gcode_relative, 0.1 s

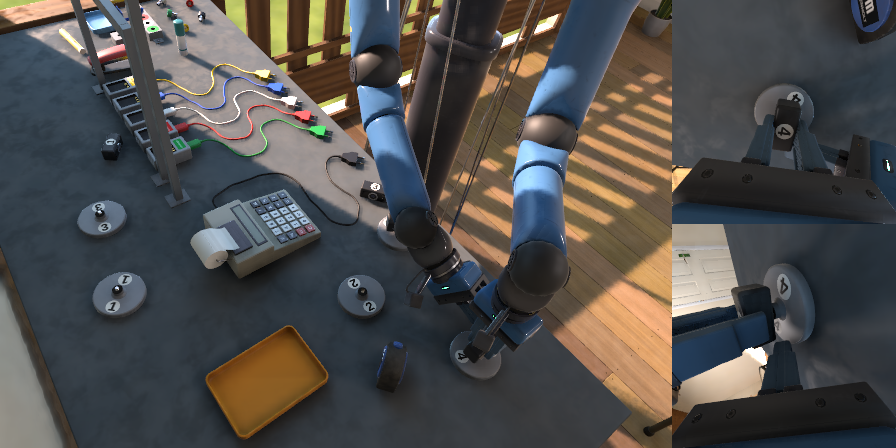R 497 258 896, 24 81 -53, -14 -52 -85, 0. L 546 257 923, 1 0 -100, -48 -88 -1, 28. Base. Camera 1015 114 1678, -60 -19 -78, -41 91 9

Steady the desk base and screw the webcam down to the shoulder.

T2 G91 G1 X-0.1 Y0.7 Z0.2 A-0.1 B0.2 C-12.4 S0.0
